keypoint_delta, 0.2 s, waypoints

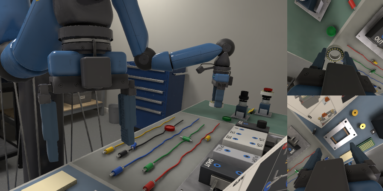R -62 130 275, 10 99 -10, -88 5 -48, 94. L 320 193 858, 0 100 0, -16 0 -99, 57. Base. Camera 273, 1 21 98, 100 -7 0

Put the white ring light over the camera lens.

R501500500 L548465523504501512495500493 B500500500
